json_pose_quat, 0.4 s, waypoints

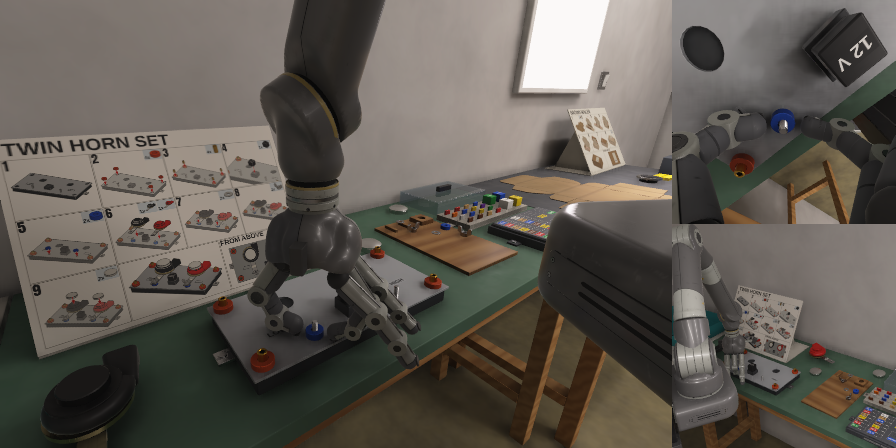R 262 368 33, 0 0 -100, -32 -95 0, 32, tips 0 -29 158, 30 123 159, 0 26 160, -30 120 160. Camera -110 383 327, 93 -10 -36, -11 -99 0
{"arm": {"position": [0.262, 0.368, 0.033], "rotation": [0.001, -0.987, 0.162, -0.001], "gripper": 0.032, "thumb": [0.000, -0.029, 0.158], "index": [0.030, 0.123, 0.159], "middle": [0.000, 0.026, 0.160], "ring": [-0.030, 0.120, 0.160]}}

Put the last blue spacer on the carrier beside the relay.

{"arm": {"position": [0.281, 0.355, 0.083], "rotation": [0.002, -0.987, 0.160, 0.000], "thumb": [0.000, -0.030, 0.158], "index": [0.030, 0.124, 0.157], "middle": [0.000, 0.027, 0.160], "ring": [-0.030, 0.124, 0.157]}}
